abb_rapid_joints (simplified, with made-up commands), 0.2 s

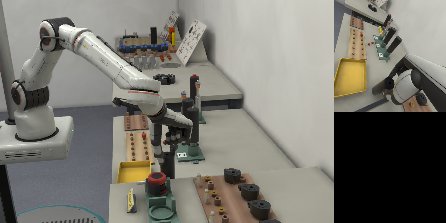R joints 50 39 73 -115 -93 98, 551 -384 136, 0 0 -100, 66 75 0, 23, tips 22 35 176, 22 98 178, 9 62 93, -14 58 83, -30 58 75. Torso joints 397. Base. Camera 425 -1483 701, 11 93 -35, 99 -13 -3
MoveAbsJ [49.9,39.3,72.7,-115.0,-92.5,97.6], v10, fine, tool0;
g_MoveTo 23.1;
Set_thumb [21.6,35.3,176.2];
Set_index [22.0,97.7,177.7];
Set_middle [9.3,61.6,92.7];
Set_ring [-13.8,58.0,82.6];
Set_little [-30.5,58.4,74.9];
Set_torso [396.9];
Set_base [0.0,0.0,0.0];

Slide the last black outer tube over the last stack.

MoveAbsJ [49.4,37.0,71.8,-114.1,-95.4,101.1], v200, fine, tool0;
g_MoveTo 8.2;
Set_thumb [23.6,59.1,170.1];
Set_index [24.8,74.9,171.6];
Set_middle [9.3,62.6,89.6];
Set_ring [-14.7,58.7,80.3];
Set_little [-30.5,59.4,71.9];
